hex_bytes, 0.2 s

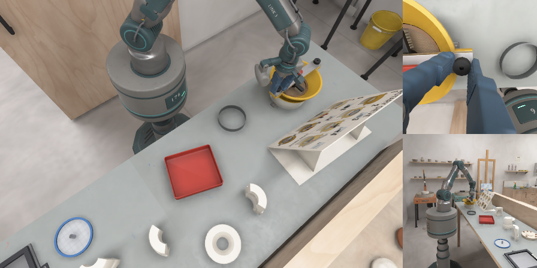R 291 783 589, -1 100 0, -95 0 -31, 26. Base. Camera 928, 0 90 45, 100 0 0

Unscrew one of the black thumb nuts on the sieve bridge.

8437EC8007FD80F290FFF800800800
